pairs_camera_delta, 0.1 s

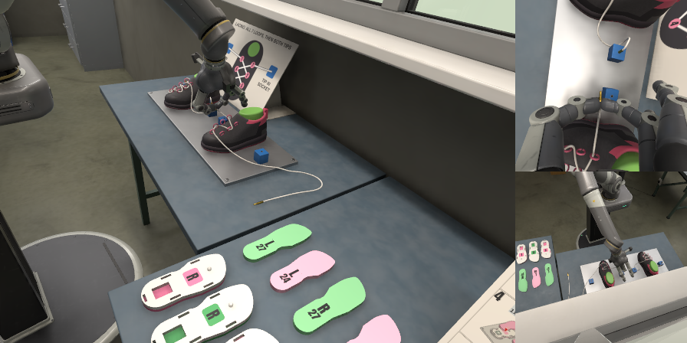R -136 -204 1024, -10 54 84, 77 -49 40, 0, tips 0 -13 158, 30 96 176, 0 9 161, -30 95 176. Base. Camera 532, 9 -81 -58

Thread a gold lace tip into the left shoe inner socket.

position x=-20 y=-30 z=+18 rotation rx=+4.3 ry=-1.2 rz=+2.1 thumb thumb_x=+0 thumb_y=+8 thumb_z=-5 index index_x=+0 index_y=-1 index_z=+0 middle middle_x=+0 middle_y=-14 middle_z=-9 ring ring_x=+0 ring_y=+0 ring_z=+0 | base forward=+0 left=+0 turn_left=+0.0
